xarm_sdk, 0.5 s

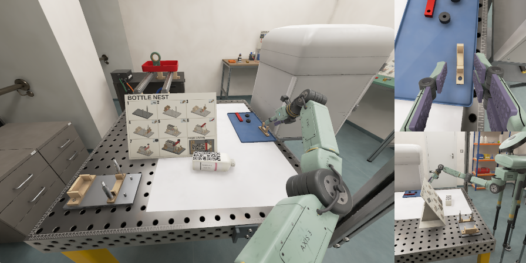R 924 -404 102, 65 10 -76, 16 -99 0, 38. Base. Head 0 34. Camera 244 0 502, 83 0 -56, 0 -100 0
arm.set_servo_cartesian([923.9, -404.1, 102.4, 179.7, -40.8, 9.6])
arm.set_gripper_position(269)
base.move(0.0, 0.0, 0.0)
head.move(-0.1, 34.4)

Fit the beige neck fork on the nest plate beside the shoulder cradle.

arm.set_servo_cartesian([941.4, -400.6, 57.0, 179.7, -40.8, 9.6])
arm.set_gripper_position(191)
base.move(0.1, 0.0, 0.0)
